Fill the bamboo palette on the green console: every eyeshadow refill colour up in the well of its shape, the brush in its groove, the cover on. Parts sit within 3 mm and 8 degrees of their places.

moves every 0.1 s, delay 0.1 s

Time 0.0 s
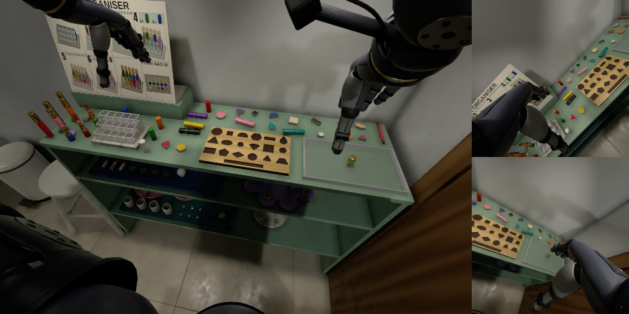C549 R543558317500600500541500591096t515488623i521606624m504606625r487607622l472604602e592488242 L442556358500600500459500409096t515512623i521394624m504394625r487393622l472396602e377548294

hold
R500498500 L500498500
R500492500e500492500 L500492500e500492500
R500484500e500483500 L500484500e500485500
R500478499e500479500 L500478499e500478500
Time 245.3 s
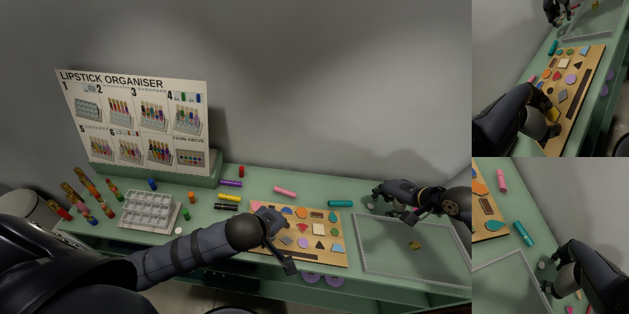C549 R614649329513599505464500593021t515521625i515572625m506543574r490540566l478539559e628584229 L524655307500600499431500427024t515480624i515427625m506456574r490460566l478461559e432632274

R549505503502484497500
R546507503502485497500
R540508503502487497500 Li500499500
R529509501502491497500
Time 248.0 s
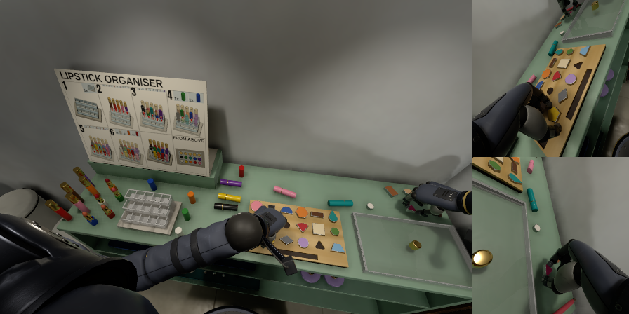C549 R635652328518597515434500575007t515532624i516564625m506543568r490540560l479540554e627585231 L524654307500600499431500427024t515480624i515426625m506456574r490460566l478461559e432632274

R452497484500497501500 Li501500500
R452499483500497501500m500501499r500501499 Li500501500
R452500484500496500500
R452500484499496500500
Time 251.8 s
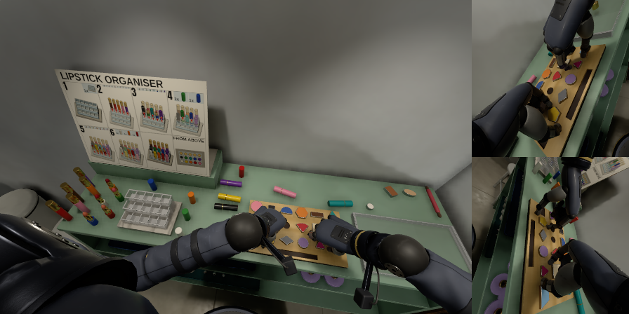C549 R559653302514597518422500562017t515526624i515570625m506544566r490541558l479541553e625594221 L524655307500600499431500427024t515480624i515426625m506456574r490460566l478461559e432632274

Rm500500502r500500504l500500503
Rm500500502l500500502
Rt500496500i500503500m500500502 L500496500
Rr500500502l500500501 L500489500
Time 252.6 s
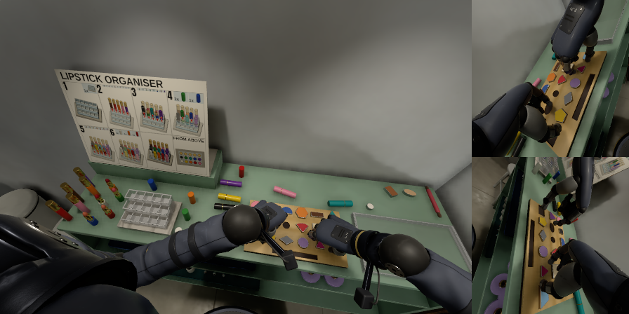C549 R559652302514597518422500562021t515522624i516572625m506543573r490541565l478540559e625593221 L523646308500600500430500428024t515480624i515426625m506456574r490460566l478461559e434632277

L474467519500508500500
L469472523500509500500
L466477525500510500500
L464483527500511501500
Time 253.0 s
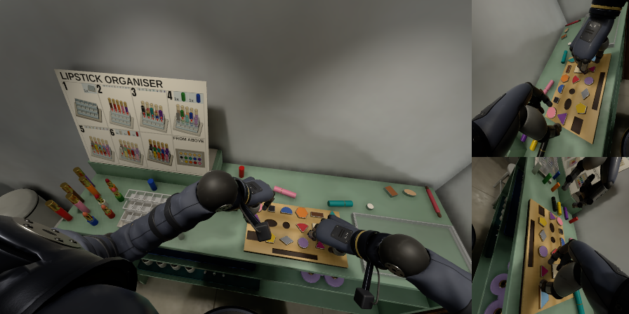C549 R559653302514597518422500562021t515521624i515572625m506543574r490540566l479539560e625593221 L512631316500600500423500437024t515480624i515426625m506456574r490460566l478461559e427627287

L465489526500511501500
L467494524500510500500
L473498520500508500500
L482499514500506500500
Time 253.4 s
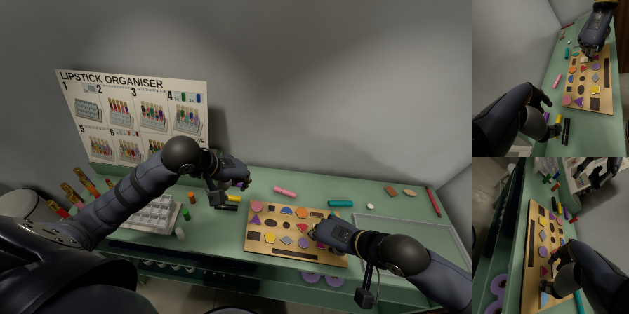C549 R559653302514597518422500562021t515521624i515572625m506543574r490540566l479539560e625593221 L497625327500600500413500450024t515480624i515426625m506456574r490460566l478461559e411617292

R503497501499502500500 L490500508
R508494504498504501500 L496500503500501500500
R516492508497507502500
R525493513496512504500
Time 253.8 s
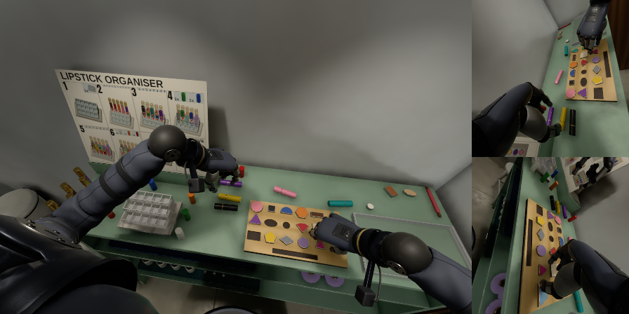C549 R561651302514598516424500565021t515521624i516572625m506543574r490540566l479539560e625593221 L491625331500600500411500455024t515480624i515426625m506456574r490460566l478461559e405613292

R531495517496515505500
R534496519496516505500
R536497519496516506500
R537498519496517506500
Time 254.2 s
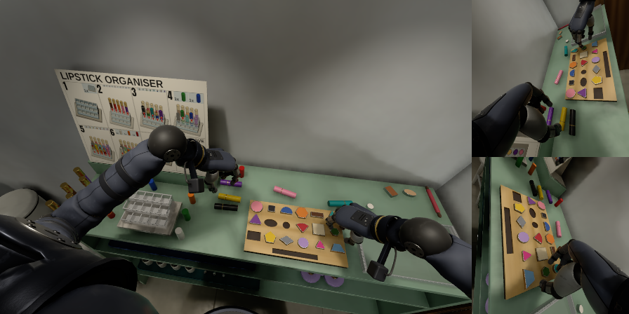C549 R573649309510599507439500579021t515521624i516572625m506543574r490540566l479539560e627590221 L491625331500600500411500455024t515480624i515426625m506456574r490460566l478461559e405613292

R536499519496517506500
R536500519497517506500
R536500518498517506500
R536500518498517507500e501496505
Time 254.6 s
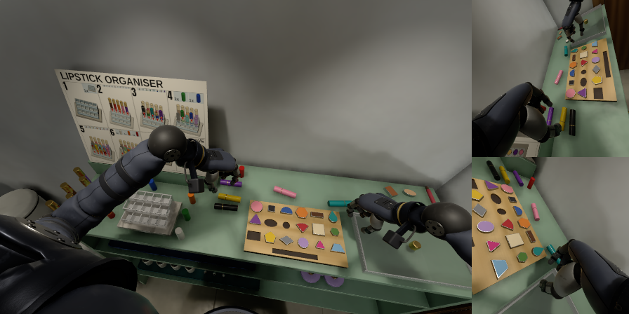C549 R589649317501600500461500592021t515521624i516572625m506543574r490540566l479539560e627589222 L491625331500600500411500455024t515480624i515426625m506456574r490460566l478461559e405613292

R536501518498517507500
R536501518499517507500
R536501518499516507500
R537501518500516507500
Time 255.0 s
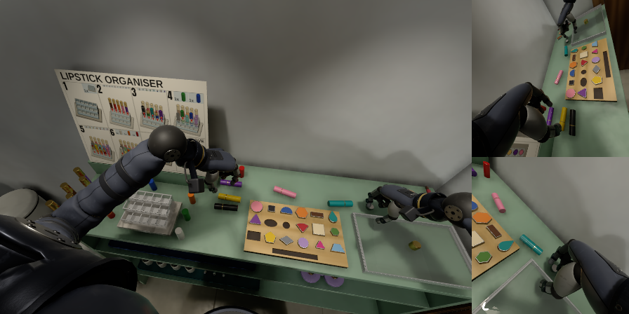C549 R605649325489599498486500599021t515521624i516572625m506543574r490540566l479539560e627588225 L491625331500600500411500455024t515480624i515426625m506456574r490460566l478461559e405613292

R536501517501517506500
R536502517501517506500
R536503517501517507500
R536504517501517507500
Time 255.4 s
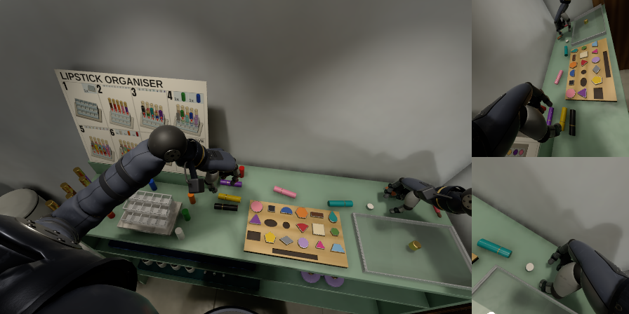C549 R620649333478598502511500599021t515521624i516572625m506543574r490540566l479539560e625589230 L491625331500600500411500455024t515480624i515426625m506456574r490460566l478461559e405613292

R536504517502517506500
R536504517503517506500
R535505516503517506500
R532506515503515505500
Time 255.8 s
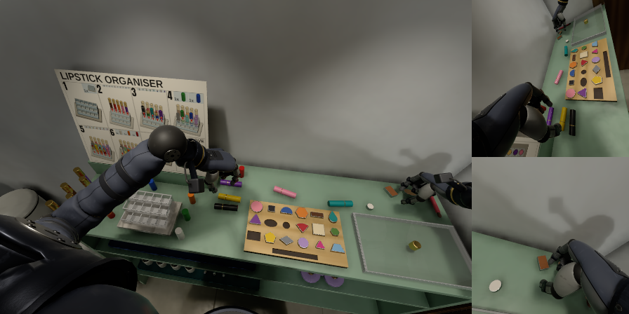C549 R636651341469594512537500593021t515521624i516572625m506543574r490540566l479539560e622591237 L491625331500600500411500455024t515480624i515426625m506456574r490460566l478461559e405613292

R526507512503512504500
R518508509502509502500
R510506505501505501500
R504502501
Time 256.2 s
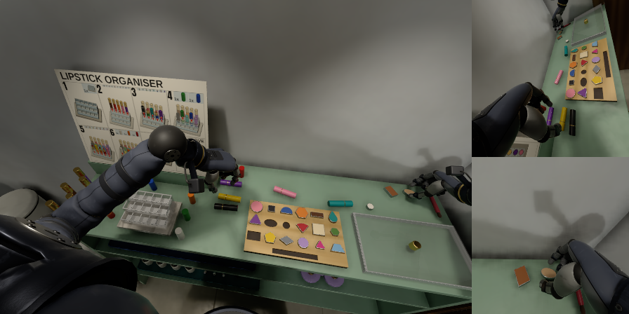C549 R647654347465591521553501585021t515521624i516572625m506543574r490540566l479539560e617592247 L491625331500600500411500455024t515480624i515426625m506456574r490460566l478461559e405613292

hold
hold
R500500500
R500501500
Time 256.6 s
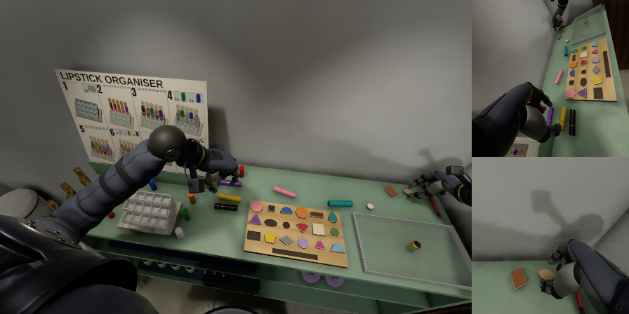C549 R648655347466591522554500584021t515521624i516572625m506543574r490540566l479539560e616592248 L491625331500600500411500455024t515480624i515426625m506456574r490460566l478461559e405613292

R500506500
R501511500
R500509500
hold
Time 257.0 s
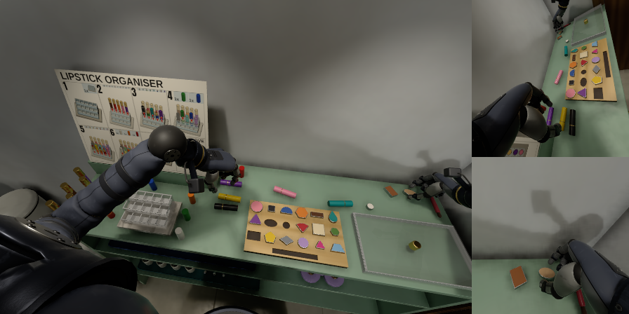C549 R649657347466591522554500584021t515521624i516572625m506543574r490540566l479539560e615592249 L491625331500600500411500455024t515480624i515426625m506456574r490460566l478461559e405613292

hold
hold
hold
Rt500504500i500496500
Rt500505500i500495500
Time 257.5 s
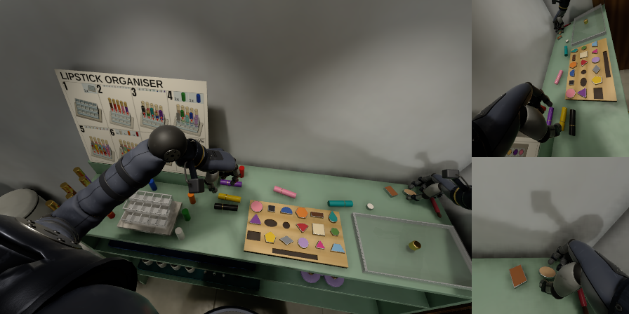C549 R648658347466591522554500584021t515522624i516572625m506543574r490540566l479539560e614593250 L491625331500600500411500455024t515480624i515426625m506456574r490460566l478461559e405613292

hold
Rt499504500i499495500
Rt500504500i500495500
Rt500504500i500495500
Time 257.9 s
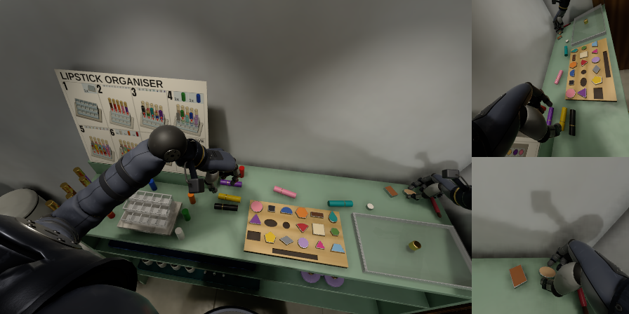C549 R648658347466591522554500584013t515527624i515566626m506543574r490540566l479539560e614593250 L491625331500600500411500455024t515480624i515426625m506456574r490460566l478461559e405613292

Rt500504500i501494500
Rt500502499i500496499
Rt501506498i501493498m500500497r500500497l500500498
Rl500500497
Rt501509498i501493498m500500497
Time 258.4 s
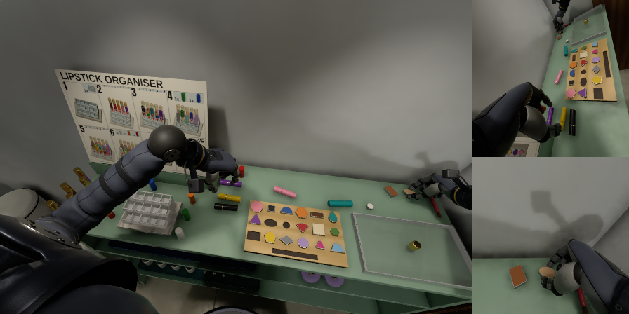C549 R648658347466591522554500584010t515528624i515563626m506543574r490540566l479539559e614593250 L491625331500600500411500455024t515480624i515426625m506456574r490460566l478461559e405613292

Rm500500497r500500497l501500497
Rm500500497
Rm500500497r500500497l500501498
hold
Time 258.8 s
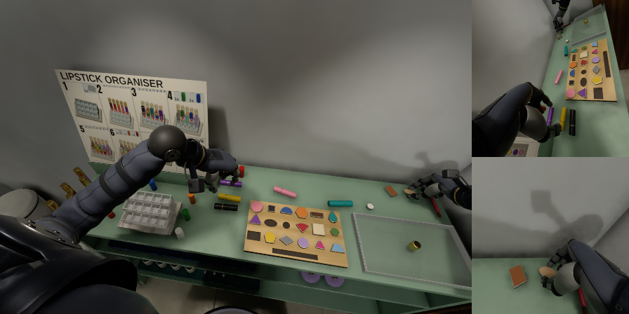C549 R648658347466591522554500584009t515529624i515563626m507544569r491540561l479539555e614593250 L491625331500600500411500455024t515480624i515426625m506456574r490460566l478461559e405613292

Rm500500497r499501498l500501498
hold
R499498500500499500500
R495493499t500507499m500501499r500501499l500501499
R487488497500499500500
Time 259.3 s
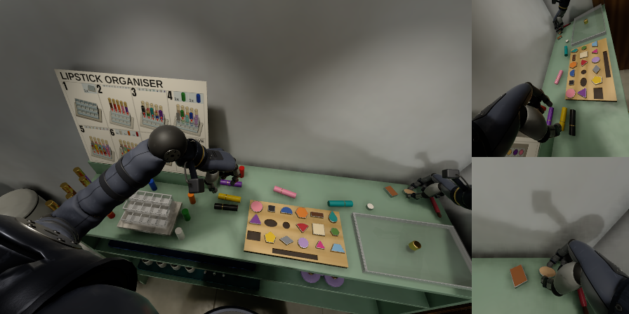C549 R648658347465591522554500584009t515529624i515563626m507544566r490541559l479540553e614593250 L491625331500600500411500455024t515480624i515426625m506456574r490460566l478461559e405613292

R472488493500498500500e517498470
R458489490500497500500
R449492488500497500500
R446494488500496501500
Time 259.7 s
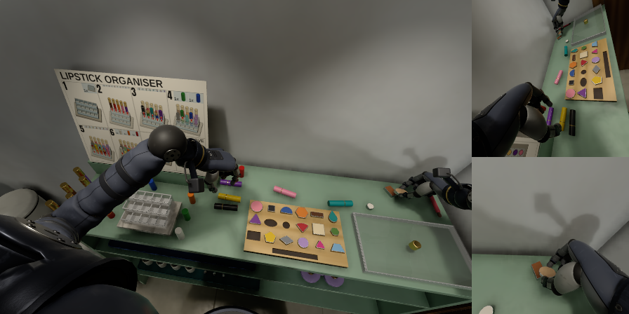C549 R634652344466592521551500586010t515529625i515563626m507545565r490542558l478541553e621592238 L491625331500600500411500455024t515480624i515426625m506456574r490460566l478461559e405613292

R446496488500496501500
R446498488500496501500
R445500488500496501500
R446500488500496500500
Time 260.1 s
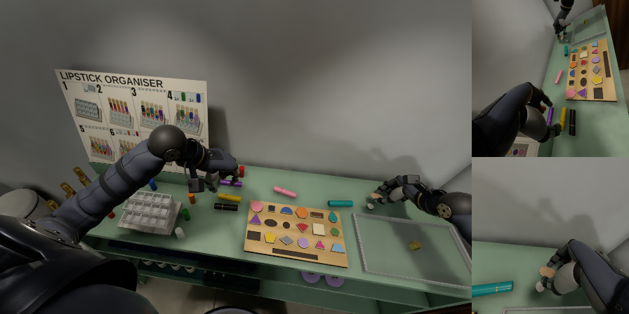C549 R610651338464591519546500589010t515529625i515563626m507545565r490542558l478541553e623593229 L491625331500600500411500455024t515480624i515426625m506456574r490460566l478461559e405613292

R446499488500496500500
R446499489500496501500e494509499
R447500489499496501500
R446501488499496500500
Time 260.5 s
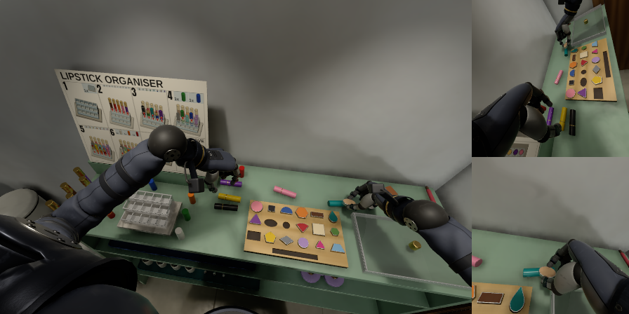C549 R586651333463591517541500591010t515529625i515563626m507545565r490542558l478541553e621598226 L491625331500600500411500455024t515480624i515426625m506456574r490460566l478461559e405613292

R446500488500496500500
R446500488500496500500
R446500488500496500500
R446500488500496501500e483516510
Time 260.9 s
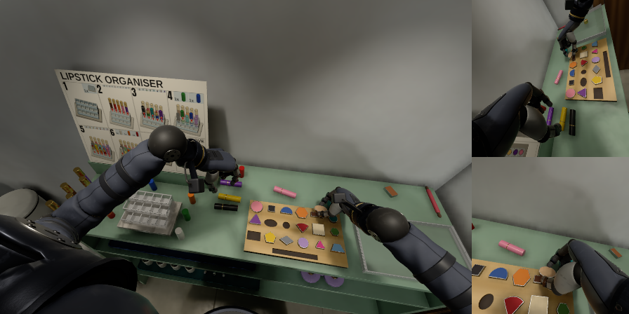C549 R562651327463592515536500593010t515529625i515563626m507545565r490542558l478541553e615605228 L491625331500600500411500455024t515480624i515426625m506456574r490460566l478461559e405613292

R447501488500496501500e481516512
R447501489500496500500e478518512
R449501489500496500500e475518512
R455502490500497500500e476515510
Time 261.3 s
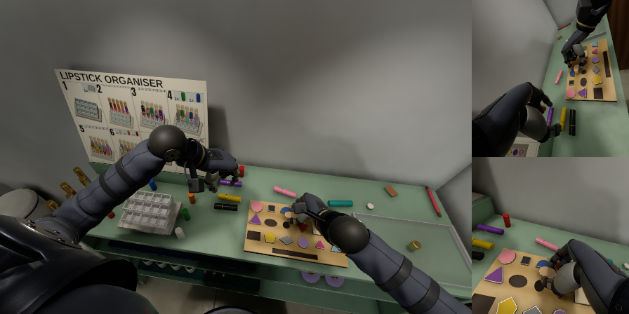C549 R539651322461591513530500595010t515529625i515563626m507545565r490542558l478541553e607613232 L491625331500600500411500455024t515480624i515426625m506456574r490460566l478461559e405613292

R468505492499498500500e482511507
R482506495
R493504498500499500500
R498501500
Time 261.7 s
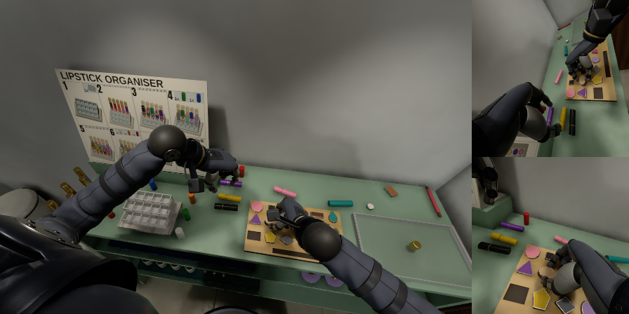C549 R527653319461591511528501596010t515529625i515563626m507545565r490542558l478541553e599618235 L491625331500600500411500455024t515480624i515426625m506456574r490460566l478461559e405613292

hold
hold
R501500500
R501501500500501500500
R501502500
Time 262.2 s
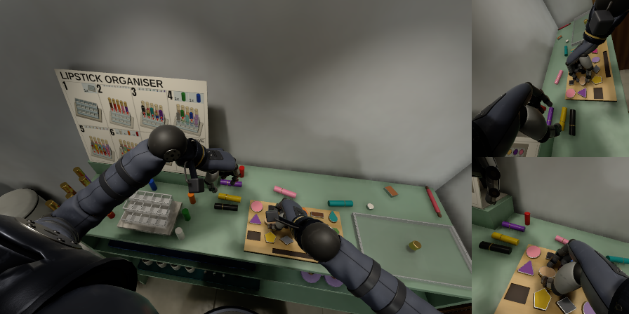C549 R527654319461591511528500596010t515529625i515563626m507545565r490542558l478541553e598618235 L491625331500600500411500455024t515480624i515426625m506456574r490460566l478461559e405613292

R500503499
hold
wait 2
Rt500504499i500496499
Rt499500500i500499500
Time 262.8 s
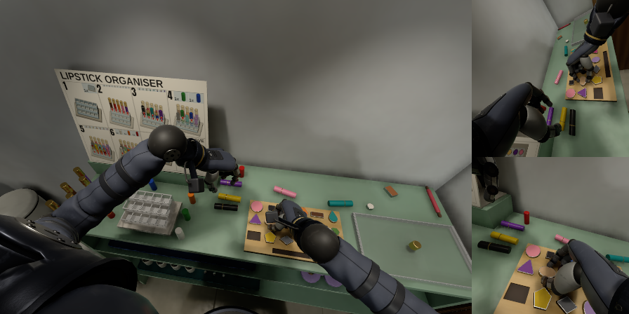C549 R527654319461591511528500596010t515529625i515563626m507545565r490542558l478541553e598619235 L491625331500600500411500455024t515480624i515426625m506456574r490460566l478461559e405613292

R500500501t500498500i500502500
Rt500497500i500503500
Rt500496500i500504500
Rt500495500i500504500m500500502r500500502l500500502
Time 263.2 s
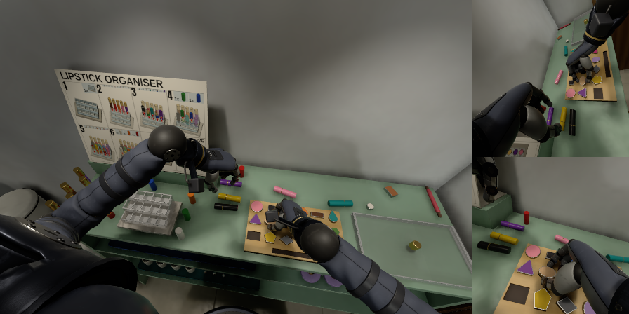C549 R527654319461591511528500596013t515527625i515565626m507545565r490542558l478541553e598619235 L491625331500600500411500455024t515480624i515426625m506456574r490460566l478461559e405613292

Rm500501503
Rm500499506l501497503
Rr500500502l501498503
Rm499500503l500500503
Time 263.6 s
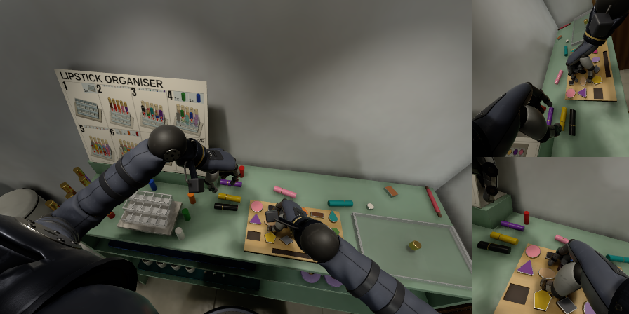C549 R527654319461591511528500596019t515523625i515569626m507545569r490541560l478541555e598619235 L491625331500600500411500455024t515480624i515426625m506456574r490460566l478461559e405613292

Rm499500502r500500502l500500503
Rm500500502r500500502
R500497500m500500502r500500502
R501494500m500500502r500500502l500500501
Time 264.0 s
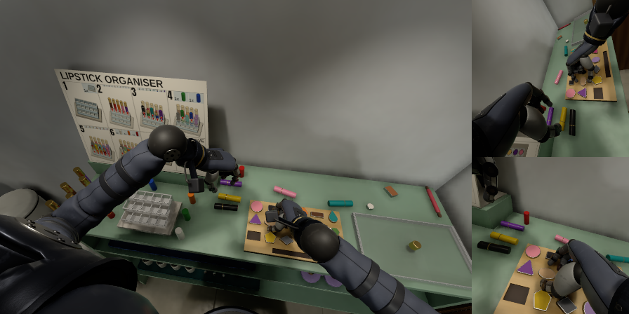C549 R527654319461591511528500596019t515523625i515569626m506544572r490541563l479539558e598619235 L491625331500600500411500455024t515480624i515426625m506456574r490460566l478461559e405613292

R501493500t500501500
Rr500499502
Rt500502500
hold
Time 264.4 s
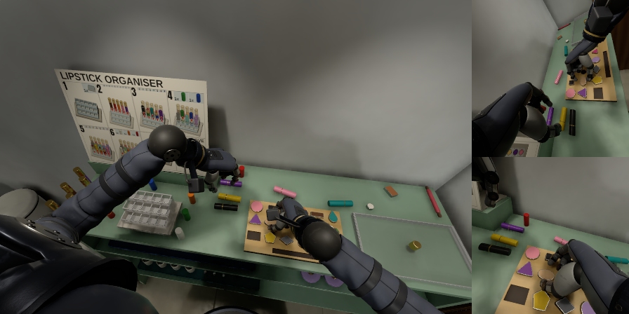C549 R527652319461591511528500596018t515523625i515569626m506544574r490541565l478539559e598618235 L491625331500600500411500455024t515480624i515426625m506456574r490460566l478461559e405613292

hold
R508496501500503500500t500501500i500498500
R518493502500506500500t500501500
R532493504500510500500
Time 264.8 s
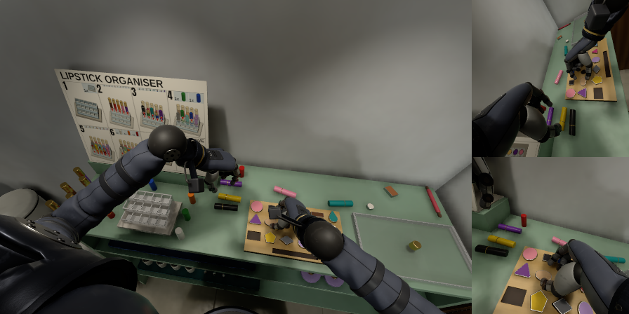C549 R529651320462591513531500595016t515525625i515569626m506544574r490540566l478539559e599618235 L491625331500600500411500455024t515480624i515426625m506456574r490460566l478461559e405613292

R544495506500513500500e516492488
R550496506500515500500e517491486
R553497506500517500500e515492486
R553498507500517500500e513492487
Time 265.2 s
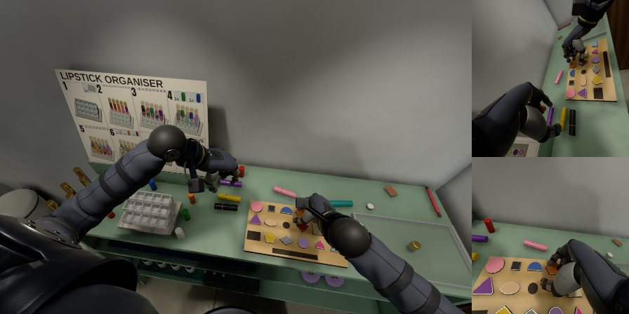C549 R549649323465591520550500587015t515525625i516568626m506544574r490540566l478539559e605615230 L491625331500600500411500455024t515480624i515426625m506456574r490460566l478461559e405613292

R553499507500517500500e512492489
R554500507500517500500
R554500507500517499500
R553500507500517499500
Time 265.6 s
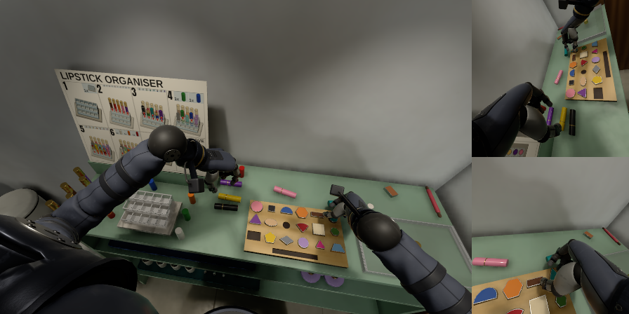C549 R573649326471591529571501571015t515525625i516568626m506544574r490540566l478539559e610612225 L491625331500600500411500455024t515480624i515426625m506456574r490460566l478461559e405613292

R553500507500517500500e507494497
R553501507500517500500e507493500
R554501508500517499500
R553501508500517499500
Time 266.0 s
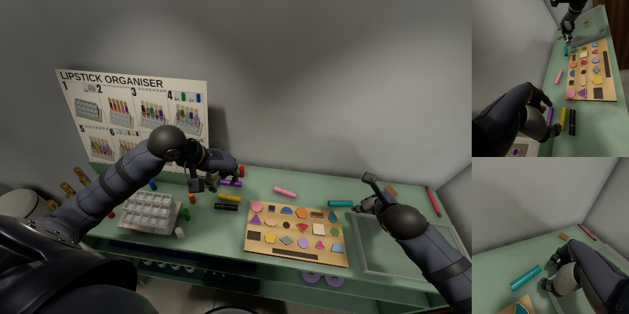C549 R597649330479591535587501550015t515525625i516568626m506544574r490540566l478539559e613609224 L491625331500600500411500455024t515480624i515426625m506456574r490460566l478461559e405613292

R552501507501517500500
R553501507500517500500
R553502507500517499500e501494513
R553503508500517499500e501494516
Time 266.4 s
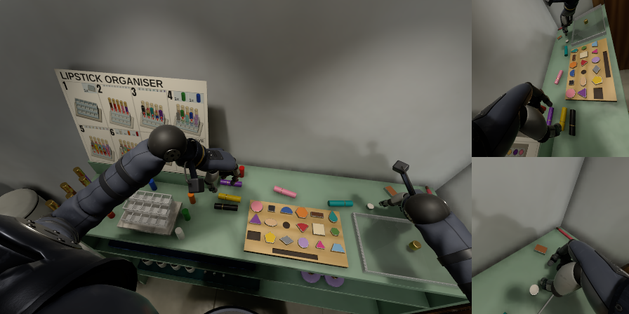C549 R621649333489591539596501526015t515525625i516568626m506544574r490540566l478539559e613608227 L491625331500600500411500455024t515480624i515426625m506456574r490460566l478461559e405613292

R553503508500517500500e499495519
R552503508500517500500e497495522
R552503508500517499500e495493525
R549505507500516499500e494491528
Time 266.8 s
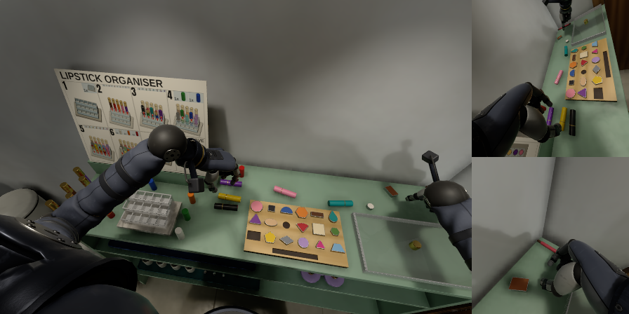C549 R645651337499591541600501501015t515525625i516568626m506544574r490540566l478539559e613605235 L491625331500600500411500455024t515480624i515426625m506456574r490460566l478461559e405613292

R544506506500514499500
R532507505500510499500
R519507503500506499500
R509504501500503499500
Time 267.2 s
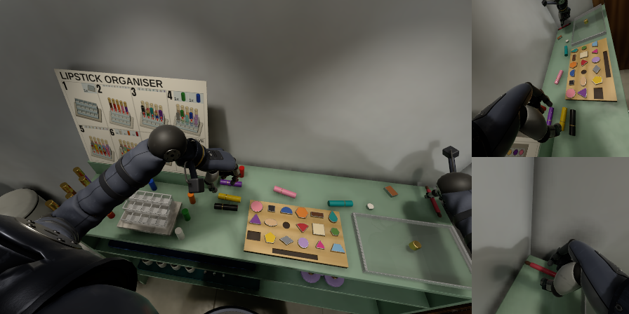C549 R662654339507591540598501483015t515525625i516568626m506544574r490540566l478539559e610601246 L491625331500600500411500455024t515480624i515426625m506456574r490460566l478461559e405613292

hold
hold
hold
R500507499t500505500i500495500
R500512499i500494500
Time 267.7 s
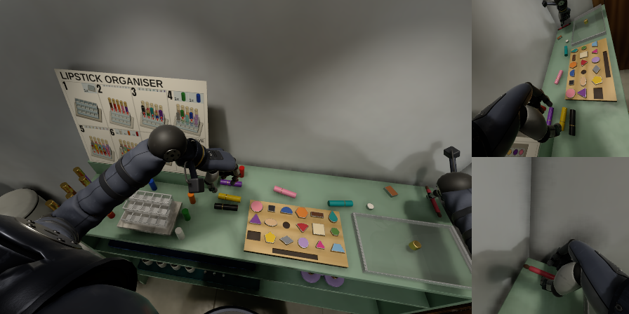C549 R664655340508591540598500481015t515525625i516568626m506544574r490540566l478539559e610600249 L491625331500600500411500455024t515480624i515426625m506456574r490460566l478461559e405613292

R500509499t500505500i500493500
Rt499505500i500493500
Rt500505500i501493500
Rt500505500i501493500
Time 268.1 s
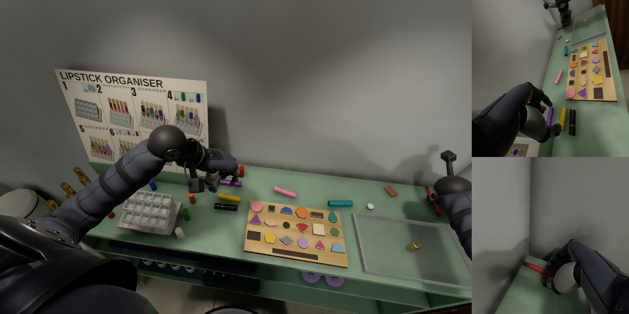C549 R664658339508591540598500481006t515531625i516560626m506544574r490540566l478539559e609601249 L491625331500600500411500455024t515480624i515426625m506456574r490460566l478461559e405613292

Rt500505499i501493499
Rt500503499i500495498
Rt500508498i501492497m500500498r500500498l501500498
Rm500500497r500500497
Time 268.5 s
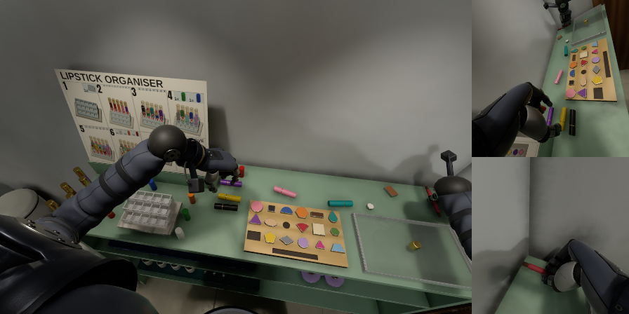C549 R664658339508591540598500481001t515534625i516556626m506544574r490540566l478539559e609601249 L491625331500600500411500455024t515480624i515426625m506456574r490460566l478461559e405613292

R499499500t500509498l501500497
R495494498500499501500i501492498m500500497r500500497
R489487496500496500500t501508498m500500497r500500497l500500498
R476485491500491500500
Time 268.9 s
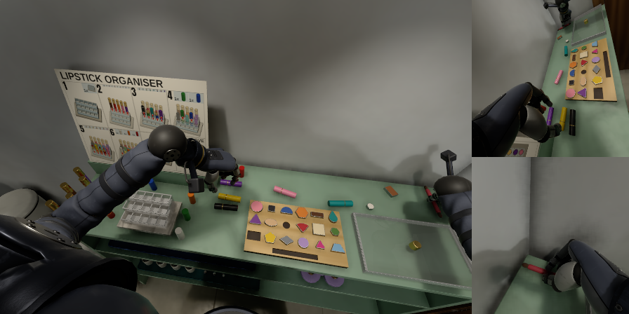C549 R663657339507591540598500482000t515535625i516556626m506544571r490540563l479539556e609602248 L491625331500600500411500455024t515480624i515426625m506456574r490460566l478461559e405613292

R463487486500486500500m500500497r500501497l500501498
R456490484500482500500e513506459
R452493483500481501500t500505498i501495498m500500497l500501498e512502462
R451496483500481501500r499501499e509501465
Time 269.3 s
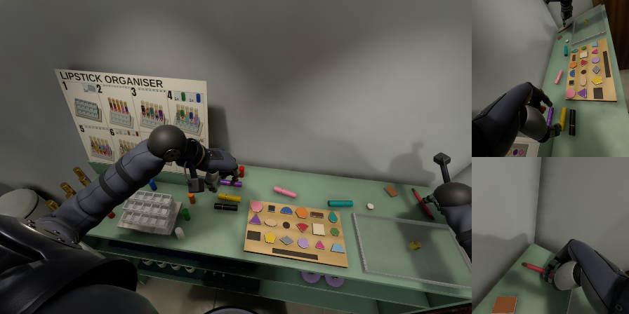C549 R648651334500591541600499501000t515539624i517551625m506544567r490541559l479540554e614605233 L491625331500600500411500455024t515480624i515426625m506456574r490460566l478461559e405613292

R461499487500484501500t500504499e506500474
R480500494
hold
hold
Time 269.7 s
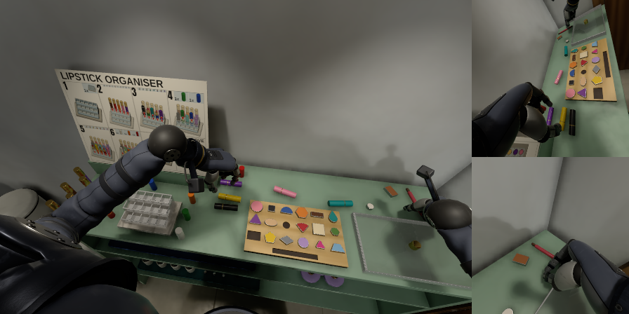C549 R632650328491591540598500522000t515539624i517550625m506544566r490542558l478541553e617605223 L491625331500600500411500455024t515480624i515426625m506456574r490460566l478461559e405613292

Rt500502499i500498499
Rm500500501r500500501l500500501
Rm500500502
hold
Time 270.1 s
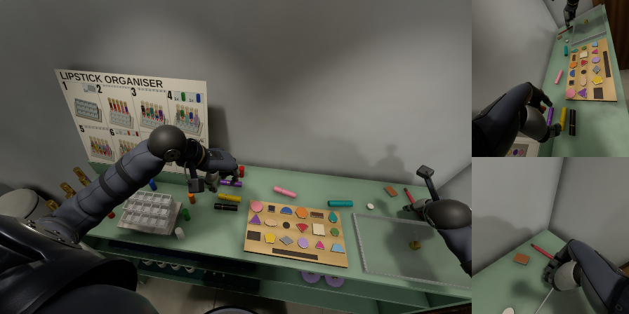C549 R632650328491591540598500522000t515539624i517551625m506544566r490542559l478541553e617605222 L491625331500600500411500455024t515480624i515426625m506456574r490460566l478461559e405613292

R504500503498502499500t500499500i500501500m500500502r500500502l501500501
R509500506496504499500t500493501i499510501m500500505r500498503l501498503
R515500510494507499500t500488501i498516501m500500506r500498504l500499503
R520502514492510499500t500489501i498515501m500500502r500498504
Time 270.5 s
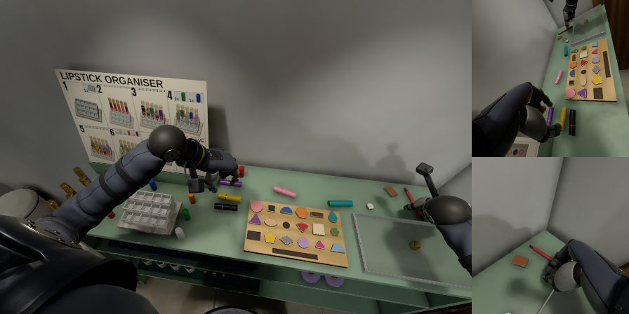C549 R634650329493592537598500519000t515537624i517553625m506544569r490541561l479540555e616605225 L491625331500600500411500455024t515480624i515426625m506456574r490460566l478461559e405613292

R522504516491511499500t500493500i499509500m500500502r500500502l500500502
R522507515491511499500m500500502r500500502
R517508511494508499500m500500502l501500502
R510508506496505499500r500501501
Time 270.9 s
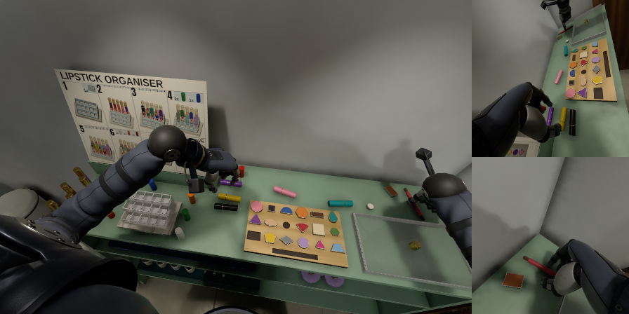C549 R644652335499597526600501503014t515526624i515567625m506544573r490540565l478539558e612603241 L491625331500600500411500455024t515480624i515426625m506456574r490460566l478461559e405613292

R505506502r500501501
hold
hold
hold
